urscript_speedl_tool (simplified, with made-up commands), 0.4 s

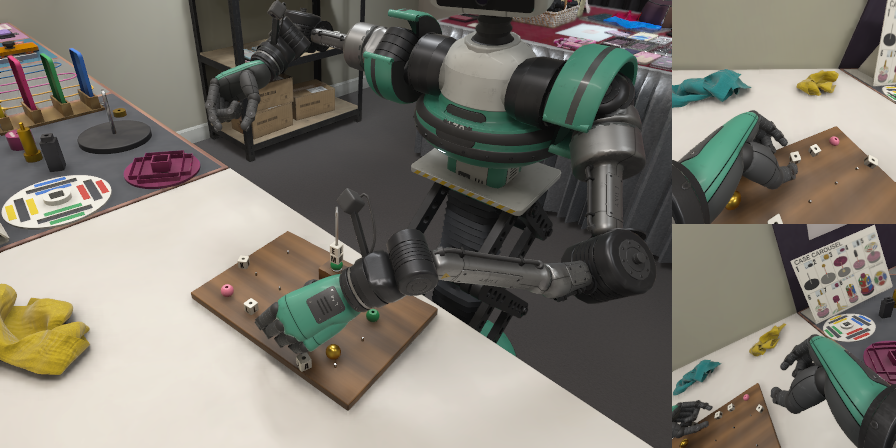R -181 341 798, 5 57 -82, -100 -1 -7, 18, tips 15 24 124, 15 70 125, 7 43 75, -10 40 66, -21 39 60. L -82 505 501, -45 73 52, 76 1 65, 18, tips 15 -23 124, 15 -70 126, 7 -43 74, -10 -40 66, -21 -39 60. Camera 557, 0 57 82, 100 0 0

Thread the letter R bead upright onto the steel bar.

right: speedl(in_tool([0.000, 0.000, 0.000, 0.00, 0.00, 0.00]), a=5)
right: rq_move(207)
right: set_thumb([0.000, 0.000, 0.000])
right: set_index([0.000, 0.000, 0.000])
right: set_middle([0.000, 0.000, 0.000])
right: set_ring([0.000, 0.000, 0.000])
right: set_little([0.000, 0.000, 0.000])
left: speedl(in_tool([-0.004, -0.003, 0.056, 0.00, 0.00, 0.00]), a=5)
left: rq_move(220)
left: set_thumb([-0.001, -0.011, 0.000])
left: set_index([-0.001, 0.012, 0.000])
left: set_middle([0.000, 0.000, 0.000])
left: set_ring([0.000, 0.000, 0.000])
left: set_little([0.000, 0.000, 0.000])
